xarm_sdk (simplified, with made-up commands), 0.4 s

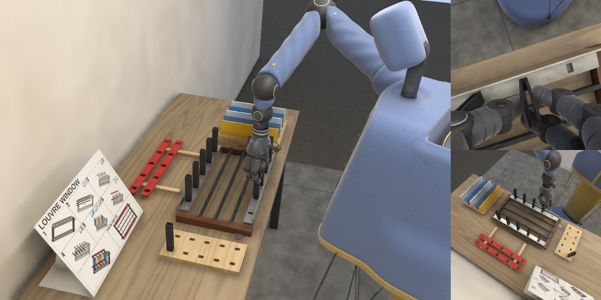R 533 -59 147, -4 6 -100, -4 100 6, 0, tips 0 -12 175, 15 15 178, -15 5 176. Base. Camera -242 1155 1213, 51 -66 -55, -78 -62 3
arm.set_servo_cartesian([532.8, -58.9, 147.1, 176.6, -2.0, -177.7])
arm.set_gripper_position(0)
arm.move_thumb(0.0, -12.0, 175.4)
arm.move_index(15.2, 14.9, 178.5)
arm.move_middle(-15.2, 5.1, 176.0)
base.move(0.0, 0.0, 0.0)

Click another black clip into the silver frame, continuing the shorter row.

arm.set_servo_cartesian([532.0, -59.2, 126.7, 176.5, -1.9, -177.7])
arm.move_thumb(0.0, 15.9, 159.4)
arm.move_index(15.2, -14.0, 164.4)
arm.move_middle(-15.2, -10.9, 167.5)
base.move(0.0, 0.1, 0.0)
